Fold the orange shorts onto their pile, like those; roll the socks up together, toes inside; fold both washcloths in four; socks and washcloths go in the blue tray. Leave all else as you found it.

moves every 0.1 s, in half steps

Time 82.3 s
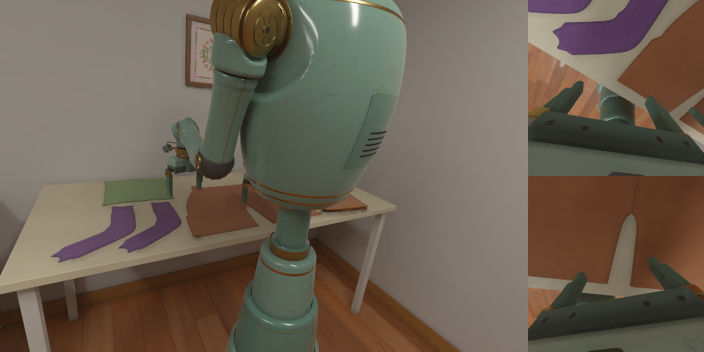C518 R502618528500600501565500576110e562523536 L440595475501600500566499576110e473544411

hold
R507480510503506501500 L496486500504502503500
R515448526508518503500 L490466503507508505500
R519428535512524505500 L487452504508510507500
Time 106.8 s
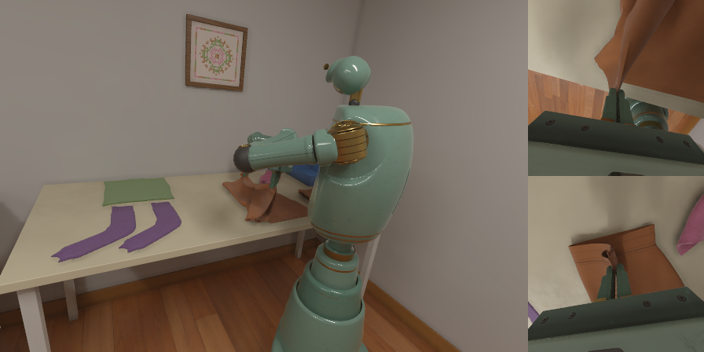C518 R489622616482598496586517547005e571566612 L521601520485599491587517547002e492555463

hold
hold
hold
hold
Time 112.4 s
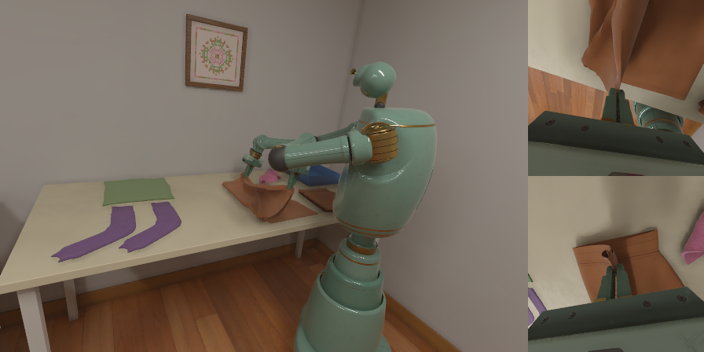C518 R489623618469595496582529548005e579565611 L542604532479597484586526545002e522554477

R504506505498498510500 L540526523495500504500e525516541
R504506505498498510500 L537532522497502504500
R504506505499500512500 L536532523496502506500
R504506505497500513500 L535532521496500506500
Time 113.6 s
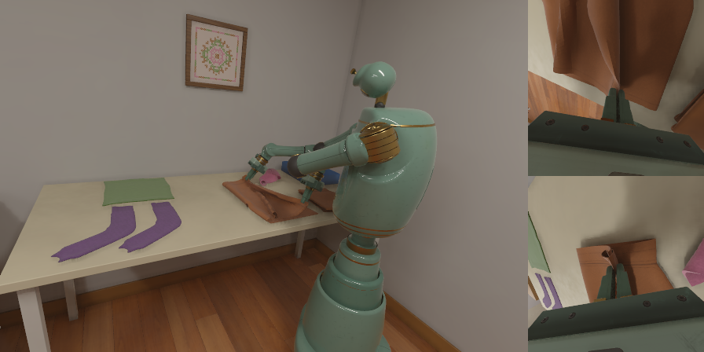C518 R492629621446584488570552549005e592573616 L564626546468591474582540540002e543567499

R507510505494498510500 L520532513497502504500
R504504503496500506500 L512518507
L505504502
hold
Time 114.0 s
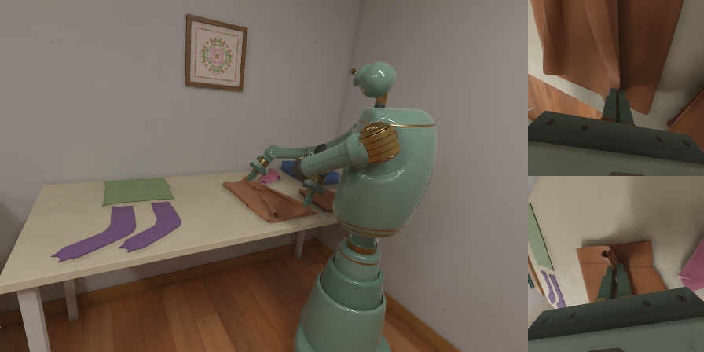C518 R493631622443581485567556548005e595575617 L566631548466590473582542539002e548569501

hold
hold
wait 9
R504502500 L509502500
R506504499 L517504503
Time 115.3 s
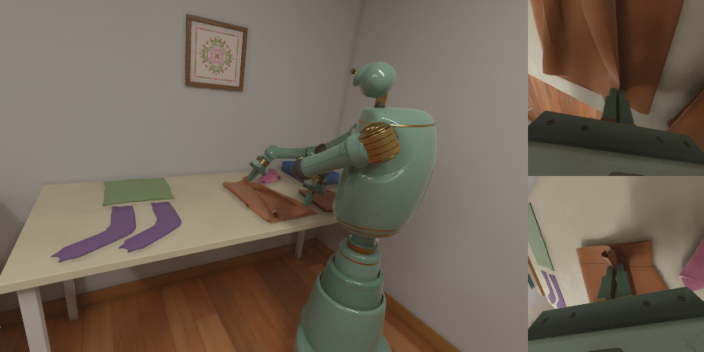C518 R493631622443581486568556548005e595575617 L567631548467590473582542539002e548570501

R507504501 L522502505
R507502501 L522502505e516508505
R506502499 L521504503e519516502
R506504499 L519502502e520518499
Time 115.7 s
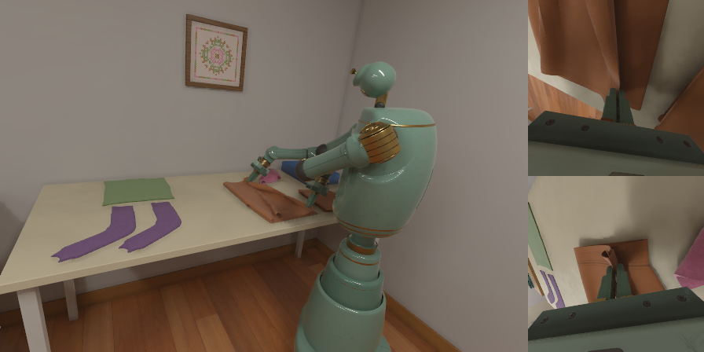C518 R494632622443581486568556547005e596575617 L571632549466590473582542539002e551571503

R504502500 L513500500e513512500
L506500499
hold
hold
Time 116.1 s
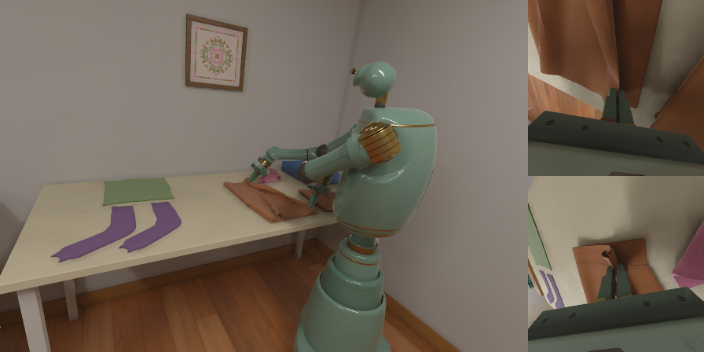C518 R495632622443581485568556548005e597576617 L573632549466590473582542539002e553573502

R500498500500500500510 L502500499500500500510
R500498500500500500507
hold
hold
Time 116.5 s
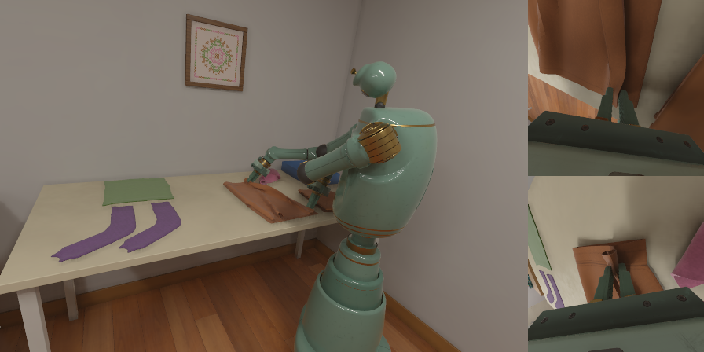C518 R495632622443581485568556548012e596576617 L573632549466590473582542539012e553573502

R500500500500500500512 L500498500500500500512
hold
hold
hold
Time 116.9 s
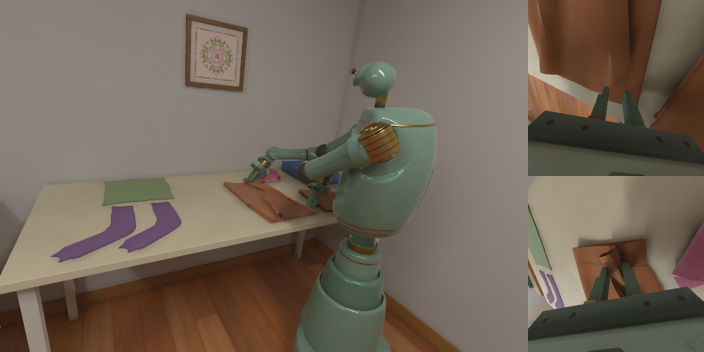C518 R495632622443581485568556548024e596576617 L573632549466590473582542539024e553573503

R507500501504502494500 L505502502503498496500
R517502507509504482500 L514504506510498488500
R523504511515504472500 L521504510514498484500
R524504513516504470503 L521506512514498482500
